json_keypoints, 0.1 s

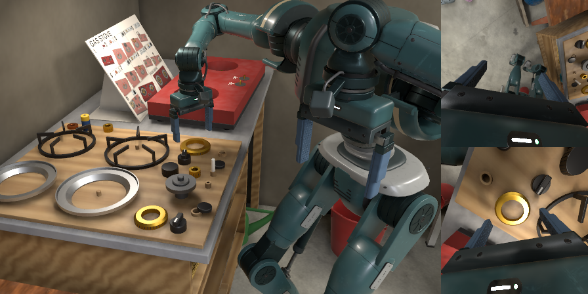R 288 -307 66, -1 0 -100, 98 20 -1, 100. L 316 272 269, 0 0 -100, 22 -98 0, 110. Base. Camera 699 643 586, -41 -78 -48, -89 46 0
{"right": {"points": [289.0, -307.2, 186.1, 229.0, -319.5, 66.6, 346.9, -295.1, 65.6]}, "left": {"points": [315.7, 272.5, 388.6, 329.7, 208.7, 268.8, 301.7, 335.6, 268.5]}, "base": [0.0, 0.0, 0.000]}

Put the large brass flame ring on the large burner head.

{"right": {"points": [289.2, -306.6, 173.1, 229.8, -318.5, 53.3, 347.6, -294.2, 52.9]}, "left": {"points": [315.4, 272.4, 388.8, 329.4, 208.6, 269.0, 301.3, 335.5, 268.6]}}
